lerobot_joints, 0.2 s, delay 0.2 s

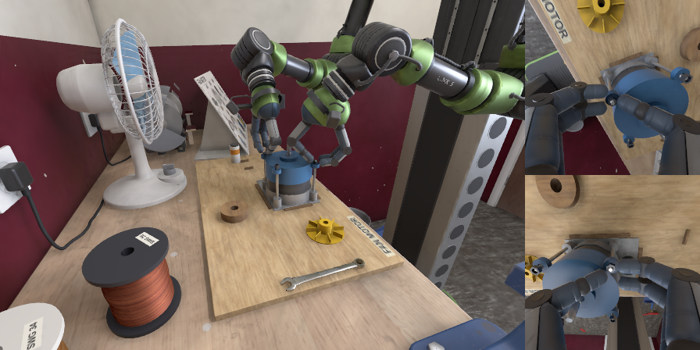R joints -21 19 88 40 -89 115, 543 39 109, 0 5 -100, 2 -100 -5, 11, tips 0 -14 129, 12 13 131, -12 14 130. L joints -8 -10 122 14 -68 161, 467 137 109, 9 -5 -99, 89 -44 10, 11, tips 0 15 129, 12 -13 130, -12 -13 130. Torso joints 749. Base. Camera 721 562 322, -27 -86 -44, -95 32 -3
{"right_j1.pos": -21.1, "right_j2.pos": 18.8, "right_j3.pos": 87.8, "right_j4.pos": 39.7, "right_j5.pos": -89.4, "right_j6.pos": 115.4, "right_grip.pos": 9, "right_thumb_x.pos": 0.0, "right_thumb_y.pos": -14.3, "right_thumb_z.pos": 129.2, "right_index_x.pos": 11.5, "right_index_y.pos": 13.5, "right_index_z.pos": 130.6, "right_middle_x.pos": -11.5, "right_middle_y.pos": 13.7, "right_middle_z.pos": 130.2, "left_j1.pos": -7.9, "left_j2.pos": -10.1, "left_j3.pos": 121.6, "left_j4.pos": 14.4, "left_j5.pos": -67.5, "left_j6.pos": 161.3, "left_grip.pos": 9, "left_thumb_x.pos": 0.0, "left_thumb_y.pos": 14.6, "left_thumb_z.pos": 129.5, "left_index_x.pos": 11.5, "left_index_y.pos": -13.4, "left_index_z.pos": 130.3, "left_middle_x.pos": -11.5, "left_middle_y.pos": -13.4, "left_middle_z.pos": 130.4, "t1.pos": 748.6, "forward.pos": 0.0, "left.pos": 0.0, "turn_left.pos": 0.0}

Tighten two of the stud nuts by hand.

{"right_j1.pos": -21.0, "right_j2.pos": 18.9, "right_j3.pos": 87.3, "right_j4.pos": 39.8, "right_j5.pos": -89.1, "right_j6.pos": 115.1, "right_grip.pos": 3, "right_thumb_x.pos": 0.0, "right_thumb_y.pos": -13.4, "right_thumb_z.pos": 129.4, "right_index_x.pos": 11.5, "right_index_y.pos": 11.5, "right_index_z.pos": 130.6, "right_middle_x.pos": -11.5, "right_middle_y.pos": 6.4, "right_middle_z.pos": 130.7, "left_j1.pos": -7.9, "left_j2.pos": -10.2, "left_j3.pos": 121.1, "left_j4.pos": 14.5, "left_j5.pos": -67.0, "left_j6.pos": 161.1, "left_grip.pos": 2, "left_thumb_x.pos": 0.0, "left_thumb_y.pos": 12.4, "left_thumb_z.pos": 129.8, "left_index_x.pos": 11.5, "left_index_y.pos": -6.3, "left_index_z.pos": 130.8, "left_middle_x.pos": -11.5, "left_middle_y.pos": -11.4, "left_middle_z.pos": 131.0, "t1.pos": 748.6, "forward.pos": -0.1, "left.pos": 0.0, "turn_left.pos": 0.0}
